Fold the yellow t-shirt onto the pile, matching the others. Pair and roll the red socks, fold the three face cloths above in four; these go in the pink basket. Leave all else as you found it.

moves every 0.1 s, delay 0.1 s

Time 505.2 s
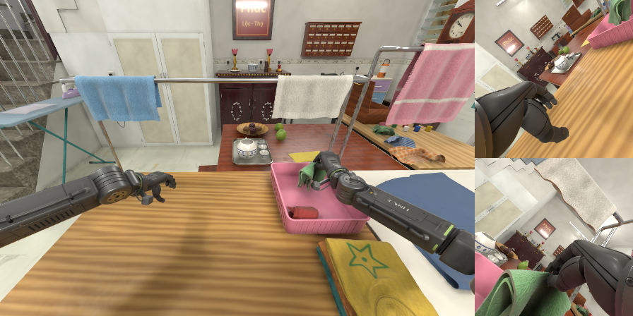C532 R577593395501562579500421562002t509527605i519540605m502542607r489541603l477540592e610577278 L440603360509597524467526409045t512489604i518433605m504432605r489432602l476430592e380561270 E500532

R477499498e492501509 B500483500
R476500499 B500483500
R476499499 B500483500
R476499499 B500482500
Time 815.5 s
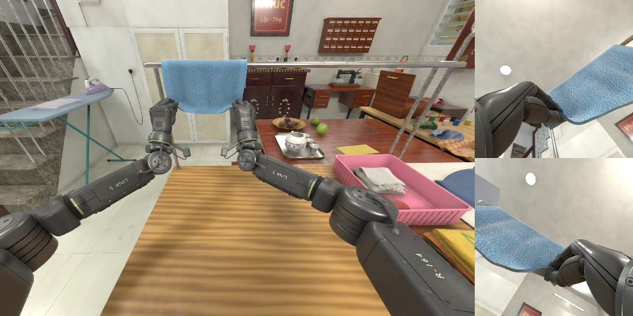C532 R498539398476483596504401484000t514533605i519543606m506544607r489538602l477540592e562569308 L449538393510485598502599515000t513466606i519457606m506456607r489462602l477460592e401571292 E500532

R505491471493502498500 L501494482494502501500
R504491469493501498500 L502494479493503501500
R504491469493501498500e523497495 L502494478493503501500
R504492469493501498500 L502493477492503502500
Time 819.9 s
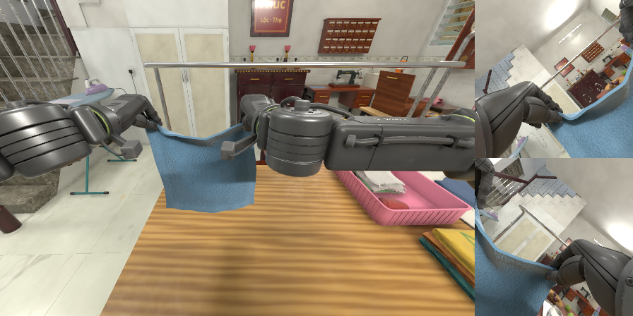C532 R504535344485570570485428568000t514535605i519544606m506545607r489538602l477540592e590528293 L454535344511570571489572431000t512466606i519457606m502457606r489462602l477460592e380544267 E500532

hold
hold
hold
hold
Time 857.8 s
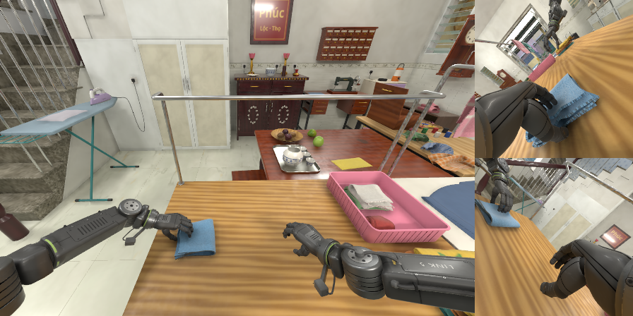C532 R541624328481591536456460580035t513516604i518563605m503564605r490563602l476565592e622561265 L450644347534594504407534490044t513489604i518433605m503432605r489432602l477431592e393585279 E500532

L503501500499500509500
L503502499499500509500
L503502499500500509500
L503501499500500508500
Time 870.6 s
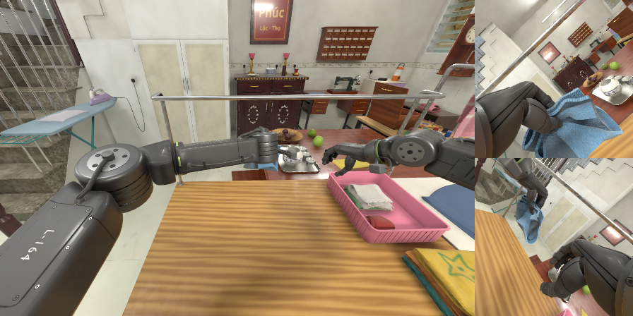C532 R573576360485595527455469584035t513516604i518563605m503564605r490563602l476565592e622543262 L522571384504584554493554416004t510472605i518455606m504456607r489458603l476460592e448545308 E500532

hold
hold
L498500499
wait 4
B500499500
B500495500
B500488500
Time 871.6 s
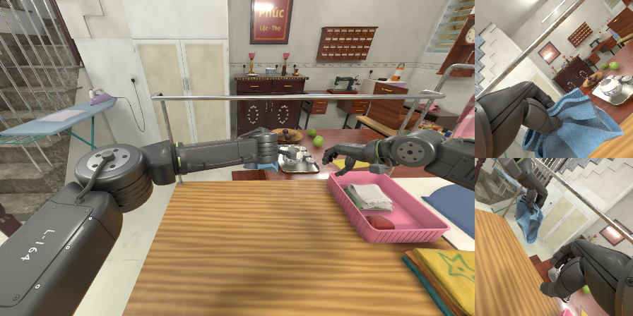C532 R573576360485595527455469584035t513516604i518563605m503564605r490563602l476565592e622543262 L522572384504584554493554416004t510472605i518455606m504456607r489458603l476460592e448546308 E500532

B500480500
L502499498500499500500 B500473500
B499467500
B499461500
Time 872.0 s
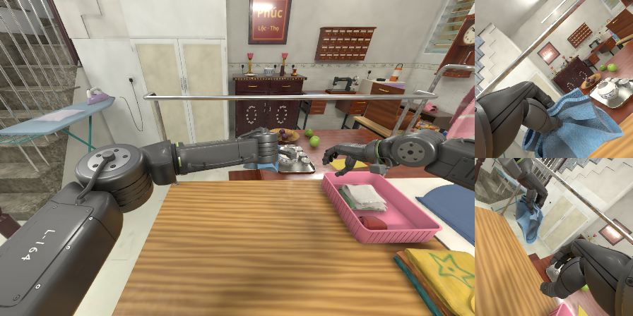C532 R573576360485595527455469584035t513516604i518563605m503564605r490563602l476565592e621543262 L522572384504584554493554416004t510472605i518455606m504456607r489458603l476460592e447546308 E500532

B499455499
B500449499
B500445500
B499441500
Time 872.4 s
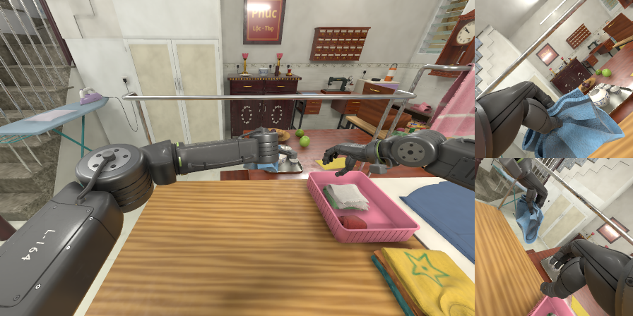C532 R573576360485595527455469584035t513516604i518563605m503564605r490563602l476565592e620543262 L522572384504584554494554416004t510472605i518455606m504456607r489458603l476460592e446546309 E500532

B499438500
B499436499
B499435499
B499434499
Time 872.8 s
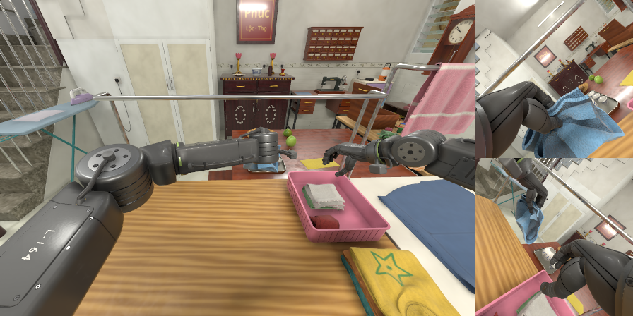C532 R573576360485595527455469584035t513516604i518563605m503564605r490563602l476565592e619543262 L522572384504584554493554416004t510472605i518455606m504456607r489458603l476460592e445546308 E500532

R498499499500500499500 B499434500
B499435500
B499437500
B500439500
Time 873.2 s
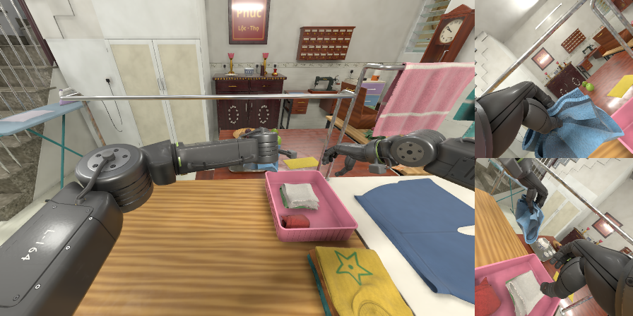C532 R573576360485595527455469584035t513516604i518563605m503564605r490563602l476565592e618543262 L522572384504584554493554416004t510472605i518455606m504456607r489458603l476460592e445546308 E500532

B500443500
B499447499
B499452499
R498498498 B500458500
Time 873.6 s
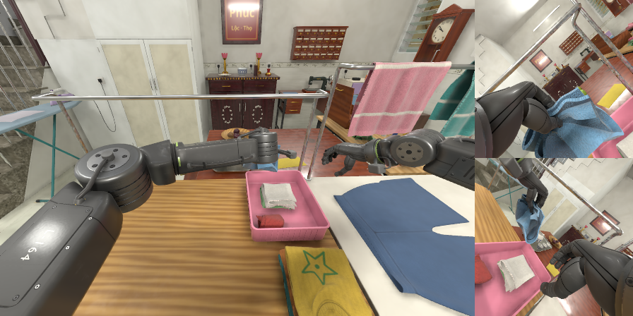C532 R572576360485595527455469584035t513516604i518563605m503564605r490563602l476565592e619543262 L521572384504584554493554416004t510472605i518455606m504456607r489458603l476460592e445546308 E500532

B500464500
B500470500
B499477500
B500484500
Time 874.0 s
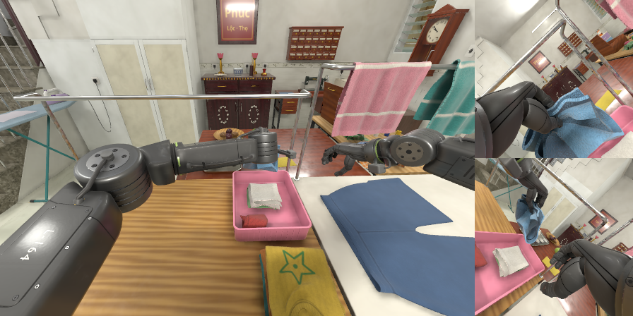C532 R572576360485595527455469584035t513516604i518563605m503564605r490563602l476565592e620543262 L521572384504584554493554416004t510472605i518455606m504456607r489458603l476460592e446546308 E500532

B500491500
hold
hold
hold
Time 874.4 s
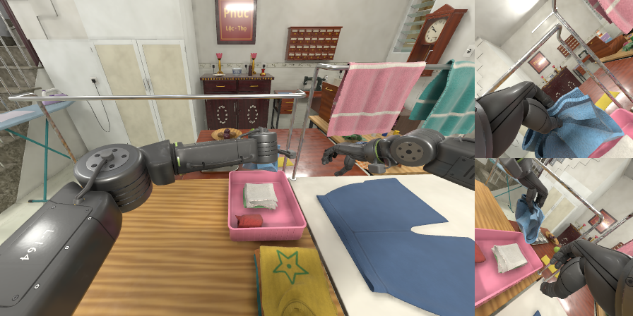C532 R572576360486595527455469584035t513516604i518563605m503564605r490563602l476565592e621543262 L521572384504584554494554416004t510472605i518455606m504456607r489458603l476460592e447546308 E500532

hold
hold
hold
R498500499 L498500499
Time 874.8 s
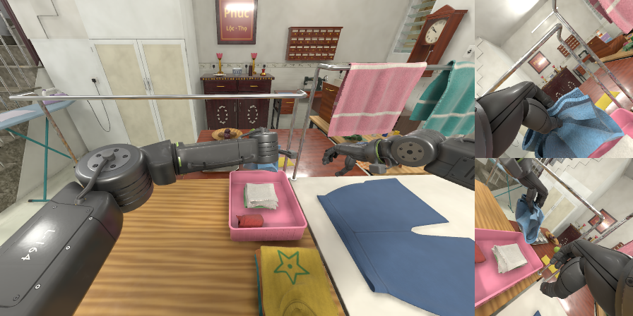C532 R573576360486595527455469584035t513516604i518563605m503564605r490563602l476565592e622543262 L522572384504584554493554416004t510472605i518455606m504456607r489458603l476460592e448546308 E500532

R498505499e499506502 L498505499e501507500
R498513499e499514502 L498514499e501516500
R499524499e499523502 L499524499e502525500
R499532499e500530502 L499532499e502532500
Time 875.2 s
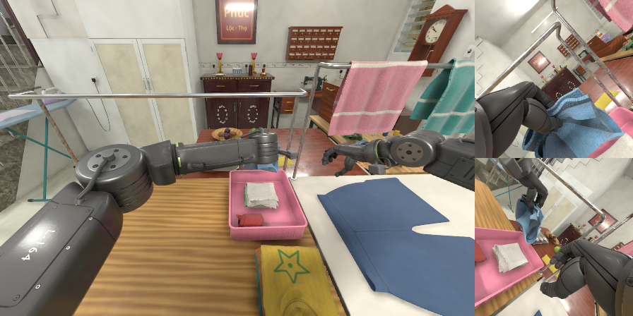C532 R573577361486595527455469584035t513516604i518563605m503564605r490563602l476565592e622542262 L522572384504584554493554416004t510472605i518455606m504456607r489458603l476460592e448545309 E500532

R499535499e500532502 L499534499e502533500
R499532498e500531501 L499532498e501533500
R499530498e500530501 L499530498e501532500
R499527498e499528501 L499527498e501530500
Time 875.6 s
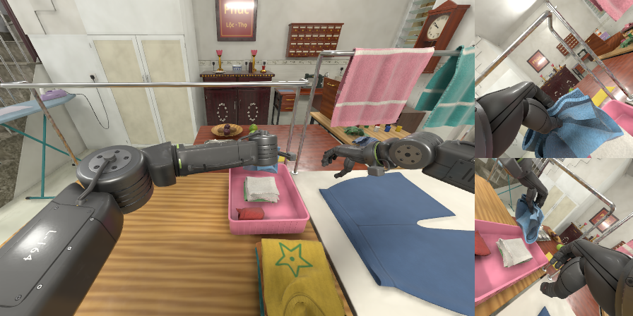C532 R573578360486595527455469584035t513516604i518563605m503564605r490563602l476565592e622542262 L522573384504584554493554416004t510472605i518455606m504456607r489458603l476460592e448545308 E500532

R499527499e499529502 L499527499e502530500
R499525499e499529502 L499525499e502528500
R498519499e499525502 L499519499e502524500
hold
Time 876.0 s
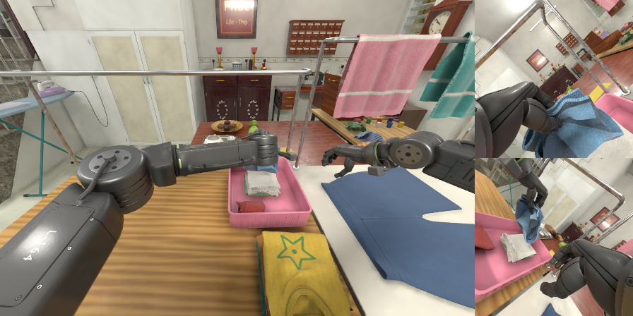C532 R573578360486595527455469584035t513516604i518563605m503564605r490563602l476565592e622542262 L522573384504584554493554416004t510472605i518455606m504456607r489458603l476460592e448545309 E500532

hold
hold
hold
hold
hold
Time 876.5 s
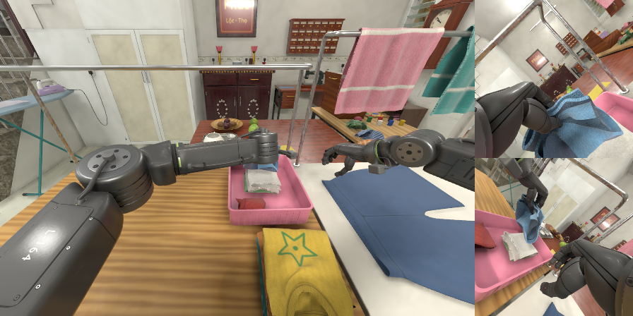C532 R573576360486595527455469584035t513516604i518563605m503564605r490563602l476565592e622543262 L522572384504584554493554416004t510472605i518455606m504456607r489458603l476460592e448546309 E500532

B503498501
B508494504
B510492504
hold
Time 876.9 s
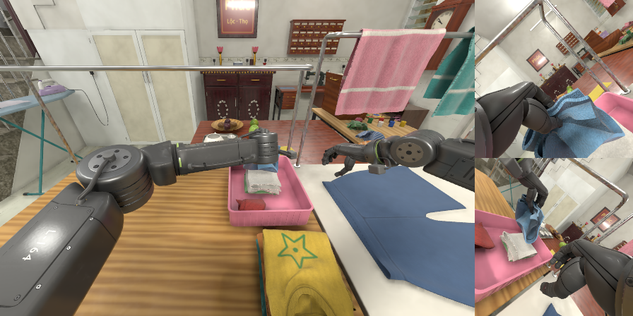C532 R573576361486595528455469584035t513516604i518563605m503564605r490563602l476565592e622544262 L522572384504584554494554416004t510472605i518455606m504456607r489458603l476460592e449546309 E500532

hold
hold
hold
hold
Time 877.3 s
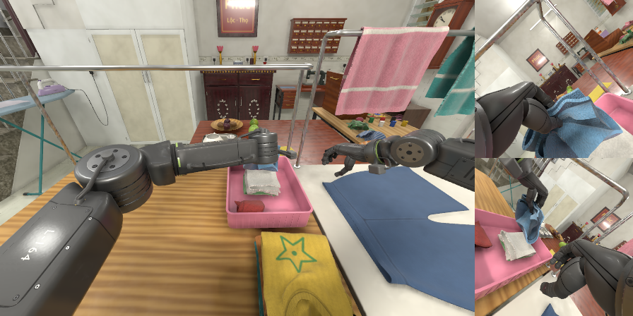C532 R572576360486595528455469584035t513516604i518563605m503564605r490563602l476565592e622543262 L522572384504584554494554416004t510472605i518455606m504456607r489458603l476460592e448546309 E500532

hold
hold
hold
hold
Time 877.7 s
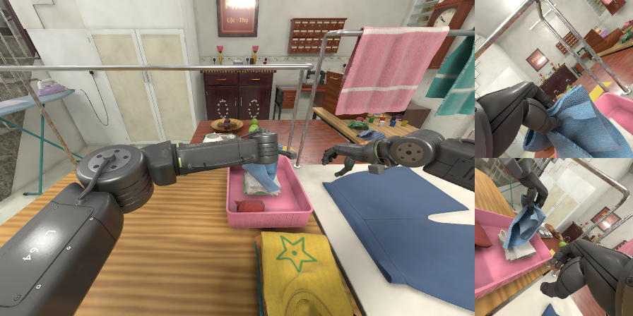C532 R573577360486595527455469584035t513516604i518563605m503564605r490563602l476565592e622543262 L522572384504584554493554416004t510472605i518455606m504456607r489458603l476460592e448546308 E500532

hold
hold
hold
hold
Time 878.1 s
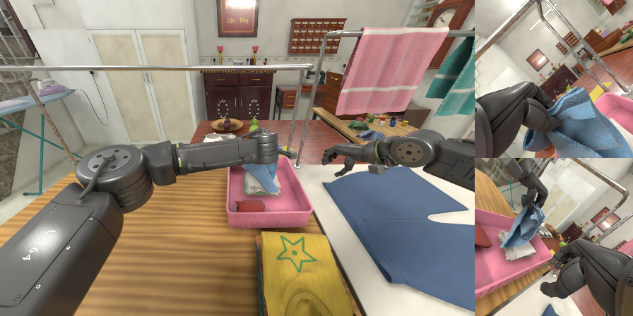C532 R573577360486595527455469584035t513516604i518563605m503564605r490563602l476565592e622543262 L522572384504584554493554416004t510472605i518455606m504456607r489458603l476460592e448546309 E500532

L500500499498500500500
L501502499496500500500
L503505500493500500500
L505507501491500501500
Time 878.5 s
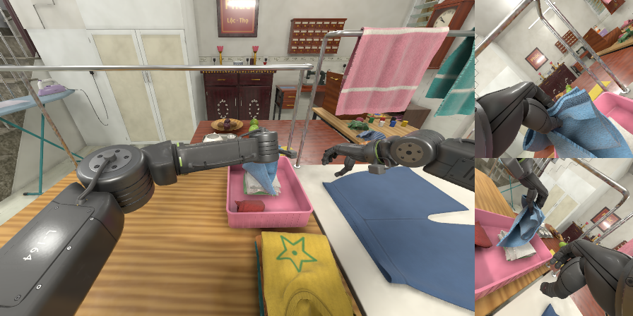C532 R573577360486595527455469584035t513516604i518563605m503564605r490563602l476565592e622543262 L522573384504586552493552415004t510472605i518455606m504456607r489458603l476460592e449546309 E500532

L506508502490500501500
L505508502489500501500
L504509501488500500500
L503509501488500500500
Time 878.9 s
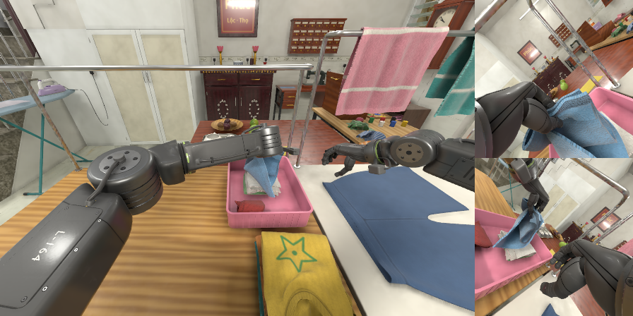C532 R573577360486595527455469584035t513516604i518563605m503564605r490563602l476565592e622543262 L524575385503591542493542410004t510473605i518456606m504456607r489458603l476460592e453547308 E500532

L503509501488501500500
L502509501488501501500
L501509501488500501500
L501509501488500501500
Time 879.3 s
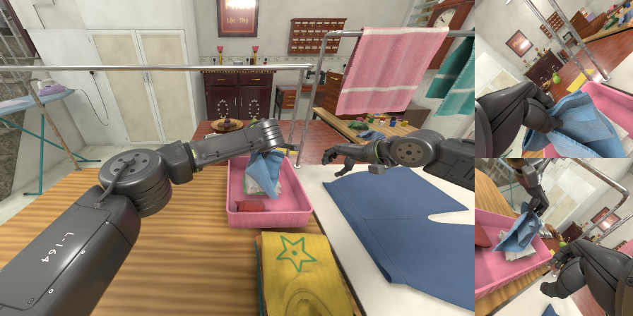C532 R573577360486595527455469584035t513516604i518563605m503564605r490563602l476565592e622543262 L525579385503595530492530405004t510473605i518456606m504457607r490458603l476460592e457548308 E500532

L500508501490500501500
L500506500492500500500
L500503499495500500500
L499501499497500500500
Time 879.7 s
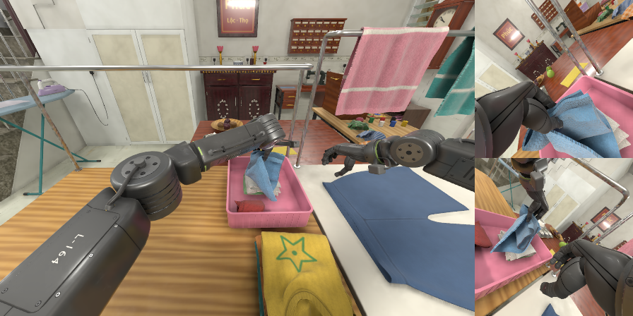C532 R573577360486595527455469584035t513516604i518563605m503564605r490563602l476565592e622543262 L525581385502598519492519402004t510474605i518457606m504457607r490459603l476460592e461549307 E500532

hold
hold
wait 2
L499497499
L500494500501499500500
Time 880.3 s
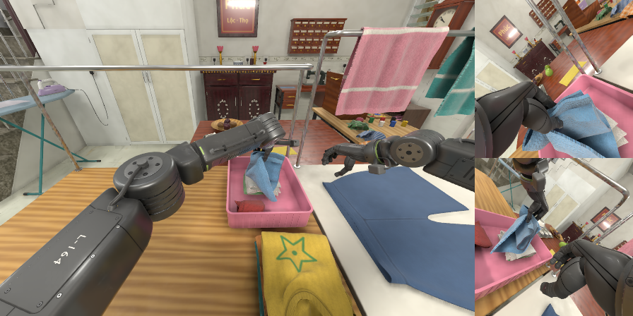C532 R573577360486595527455469584035t513516604i518563605m503564605r490563602l476565592e622543262 L525582385502598518492518402004t510474605i518457606m504457607r490459603l476460592e462549307 E500532

L500490501502499500500
L501488502503499500500
L501487503503499500500
L501488504504499500500
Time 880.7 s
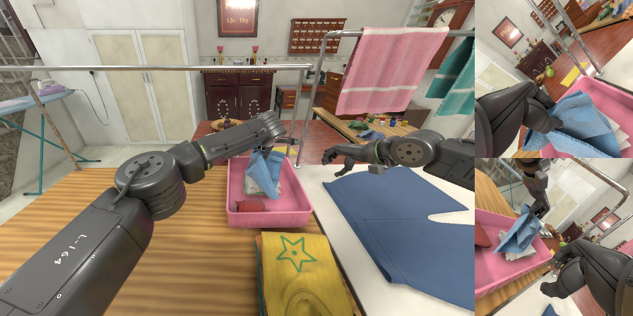C532 R573577360486595527455469584035t513516604i518563605m503564605r490563602l476565592e622543262 L526580386501598519492519402004t510474605i518457606m504457607r490459603l476460592e463548307 E500532

L501490505504499500500
L501492506505499500500
L501494507506498500500
L501495508507498499500
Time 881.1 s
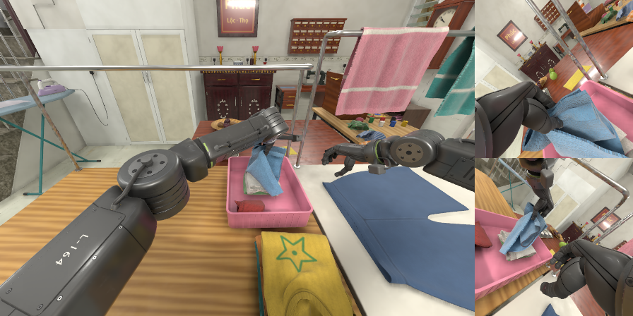C532 R573577360486595527455469584035t513516604i518563605m503564605r490563602l476565592e622543262 L526577388501597523493523403004t510474605i518457606m504457607r490459603l476460592e466547306 E500532

L501496509507498499500
L501497511507498499500
L501498512507498500500
L502498512507499500500
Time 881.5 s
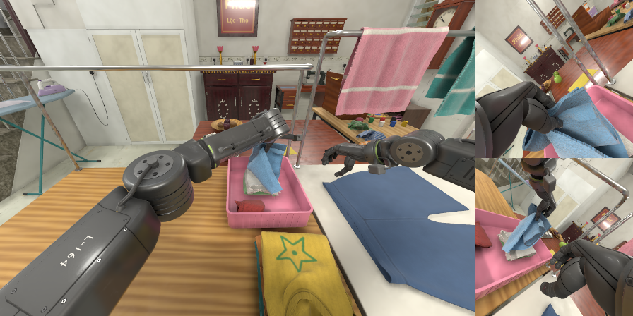C532 R573577360486595527455469584035t513516604i518563605m503564605r490563602l476565592e622543262 L527575392501596530495530405004t509473605i518456606m504457607r490459603l476460592e468547306 E500532

L501498511507499500500
L501498508
L499498505504499499500
hold
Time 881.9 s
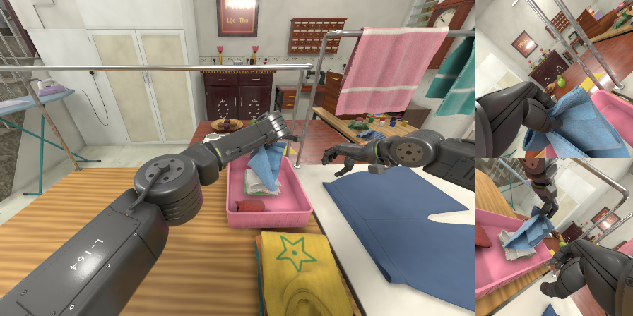C532 R572577360486595527455469584035t513516604i518563605m503564605r490563602l476565592e622543262 L528575396501593536496536407004t509473605i518456606m504457607r490458603l476460592e472548305 E500532

hold
hold
hold
hold
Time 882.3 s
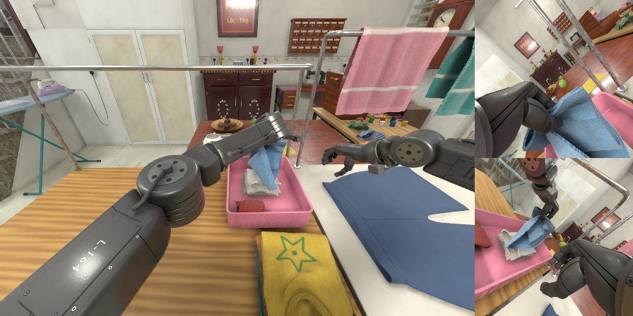C532 R572577360486595527455469584035t513516604i518563605m503564605r490563602l476565592e622543262 L528575397501593537497537407004t509473605i518456606m504457607r490458603l476460592e473549304 E500532

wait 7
L499498497501500500500
L499496495
L499493494502500500500
L498491493503500500500
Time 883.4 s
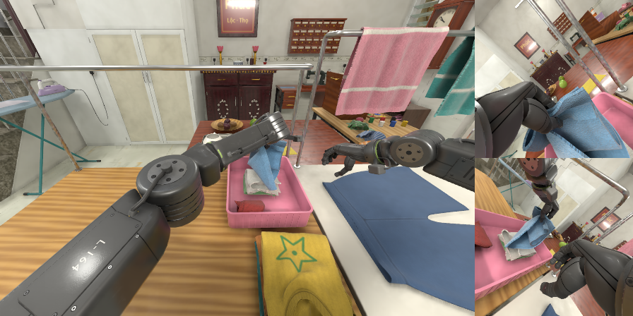C532 R572577360486595527455469584035t513516604i518563605m503564605r490563602l476565592e622543262 L528575396501593538497538407004t509473605i518456606m504457607r490458603l476460592e472549304 E500532

L498489493503500500500e492492501
L498489494503500500500
L499488496503500500500
L498488498504500500500
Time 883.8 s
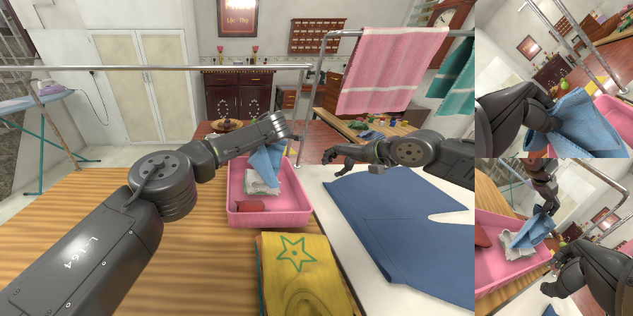C532 R573577360486595527455469584035t513516604i518563605m503564605r490563602l476565592e622543262 L528572395501592540497540409004t509473605i518456606m504457607r489458603l476460592e469546305 E500532

L499487499504500499500
L498488500504500499500
L499489501
L499491501503500500500
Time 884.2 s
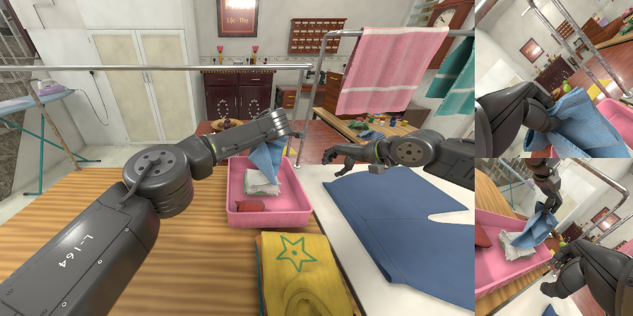C532 R573577360486595527455469584035t513516604i518563605m503564605r490563602l476565592e622543262 L528568395501590544497544410004t509473605i518456606m504457607r489458603l476460592e468545305 E500532

L499494500
hold
hold
hold
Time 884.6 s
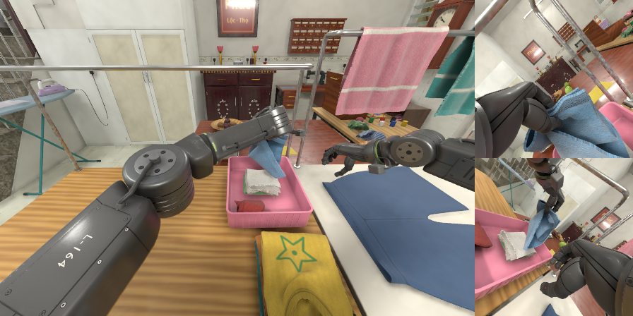C532 R573577360486595527455469584035t513516604i518563605m503564605r490563602l476565592e622543262 L528566396501589545497545411004t509473605i518456606m504456607r489458603l476460592e469544305 E500532

hold
hold
hold
hold
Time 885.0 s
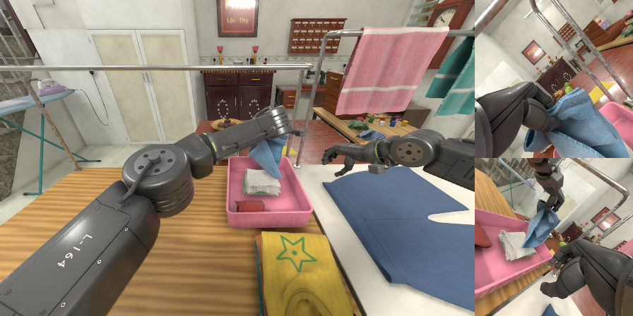C532 R573577360486595527455469584035t513516604i518563605m503564605r490563602l476565592e622543262 L528566396501589546497546411004t509473605i518456606m504456607r489458603l476460592e469544305 E500532

hold
hold
hold
hold
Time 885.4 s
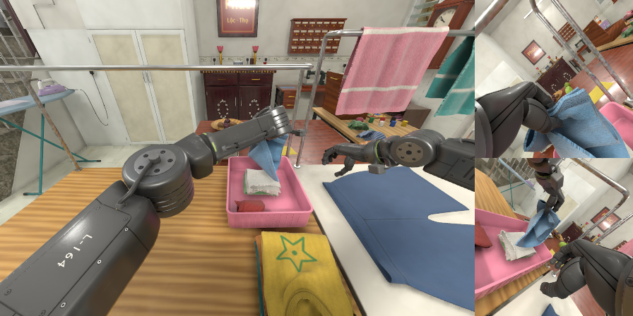C532 R573577360486595527455469584035t513516604i518563605m503564605r490563602l476565592e622543262 L528566396501589546497546411004t509473605i518456606m504456607r489458603l476460592e469544305 E500532

hold
hold
hold
hold
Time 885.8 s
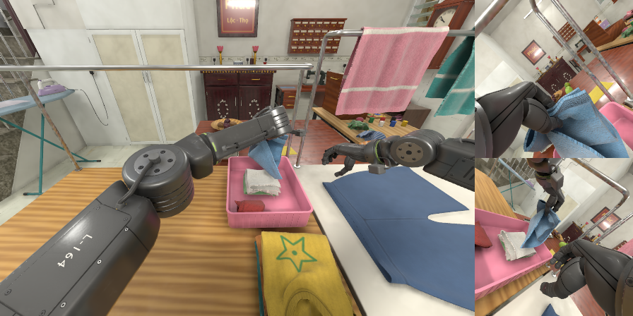C532 R573577360486595527455469584035t513516604i518563605m503564605r490563602l476565592e622543262 L528566396501589546497546411004t509473605i518456606m504456607r489458603l476460592e469544305 E500532

hold
hold
hold
hold
